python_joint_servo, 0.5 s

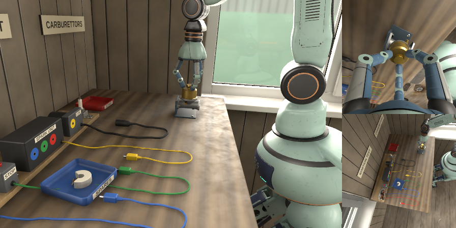R joints 25 -8 125 6 53 168, 286 -130 109, 1 0 -100, -96 28 -1, 34, tips 0 -25 146, 22 12 147, -22 13 147. Torso joints 179. Base. Camera 403 728 325, -6 -93 -36, -100 5 4
arm.servo_j([0.435, -0.145, 2.187, 0.105, 0.925, 2.934])
arm.gripper.move(0.034)
arm.move_thumb(0.000, -0.025, 0.146)
arm.move_index(0.022, 0.012, 0.147)
arm.move_middle(-0.022, 0.013, 0.147)
torso.move(0.179)
base.move(0.000, 0.000, 0.000)

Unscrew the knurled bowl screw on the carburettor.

arm.servo_j([0.436, -0.150, 2.185, 0.105, 0.930, 2.934])
arm.gripper.move(0.029)
arm.move_thumb(0.000, -0.016, 0.146)
arm.move_index(0.021, 0.012, 0.147)
arm.move_middle(-0.021, 0.012, 0.147)
